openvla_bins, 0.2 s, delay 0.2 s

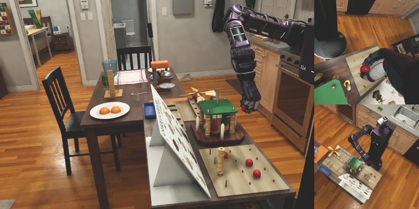R 343 11 974, -18 73 66, 53 64 -56, 18, tips 11 25 104, 20 54 105, 5 56 106, -8 36 47, -18 35 42. Base. Camera 617, -5 -91 -40

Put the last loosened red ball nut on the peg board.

126 160 126 121 184 152 9 129 129 128 128 128 128 128 128 128 128 128 128 128 128 128 128 128 128
